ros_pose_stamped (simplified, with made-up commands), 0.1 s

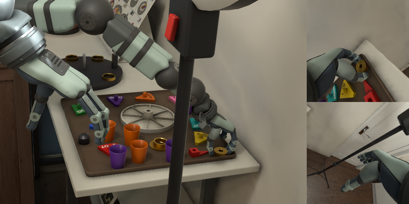R 426 -367 356, 0 0 -100, 100 0 0, 81, tips 13 -10 103, 18 89 104, 3 90 105, -11 90 102. L 693 178 18, -1 0 -100, -90 -44 0, 35, tips 13 -16 105, 20 -64 105, 5 -64 105, -9 -33 55. Base. Camera 583 -974 707, -6 90 -44, 99 9 6
right_pose: {position: {x: 0.4256, y: -0.3673, z: 0.3564}, orientation: {x: -0.707, y: -0.707, z: 0.000, w: 0.001}}
right_gripper: {position: 0.0806}
right_thumb: {thumb_x: 0.0125, thumb_y: -0.0103, thumb_z: 0.1033}
right_index: {index_x: 0.0178, index_y: 0.0890, index_z: 0.1043}
right_middle: {middle_x: 0.0033, middle_y: 0.0896, middle_z: 0.1053}
right_ring: {ring_x: -0.0105, ring_y: 0.0899, ring_z: 0.1022}
left_pose: {position: {x: 0.6927, y: 0.1779, z: 0.0182}, orientation: {x: 0.848, y: -0.530, z: -0.002, w: 0.001}}
left_gripper: {position: 0.0354}
left_thumb: {thumb_x: 0.0127, thumb_y: -0.0158, thumb_z: 0.1047}
left_index: {index_x: 0.0197, index_y: -0.0641, index_z: 0.1052}
left_middle: {middle_x: 0.0054, middle_y: -0.0635, middle_z: 0.1052}
left_ring: {ring_x: -0.0087, ring_y: -0.0335, ring_z: 0.0550}
base: {forward: 0.0000, left: 0.0000, turn_left: 0.000}

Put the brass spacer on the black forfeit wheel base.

left_pose: {position: {x: 0.6926, y: 0.1779, z: 0.0182}, orientation: {x: 0.848, y: -0.530, z: -0.002, w: 0.002}}
left_gripper: {position: 0.0274}
left_thumb: {thumb_x: 0.0127, thumb_y: -0.0198, thumb_z: 0.1047}
left_index: {index_x: 0.0197, index_y: -0.0590, index_z: 0.1052}
left_middle: {middle_x: 0.0054, middle_y: -0.0585, middle_z: 0.1052}
left_ring: {ring_x: -0.0087, ring_y: -0.0335, ring_z: 0.0545}
base: {forward: -0.0001, left: 0.0002, turn_left: 0.000}
